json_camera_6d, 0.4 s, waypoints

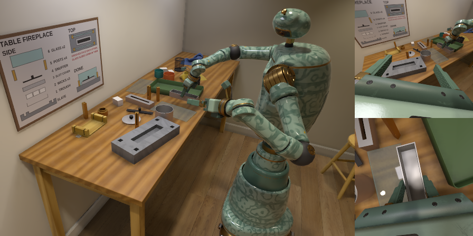R 44 -153 1619, -38 69 61, 48 -42 77, 46. L 96 -63 1043, -63 -18 76, 77 2 64, 110. Base. Camera 761, 6 -86 -50
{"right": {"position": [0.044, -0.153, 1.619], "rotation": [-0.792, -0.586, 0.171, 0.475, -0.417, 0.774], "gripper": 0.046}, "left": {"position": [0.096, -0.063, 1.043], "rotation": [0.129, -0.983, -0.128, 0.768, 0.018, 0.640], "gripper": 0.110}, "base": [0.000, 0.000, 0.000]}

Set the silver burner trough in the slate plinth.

{"right": {"position": [0.049, -0.233, 1.574], "rotation": [-0.791, -0.588, 0.170, 0.476, -0.417, 0.774], "gripper": 0.038}, "left": {"position": [0.096, -0.063, 1.043], "rotation": [0.130, -0.983, -0.128, 0.768, 0.018, 0.641], "gripper": 0.110}, "base": [0.000, 0.000, 0.000]}
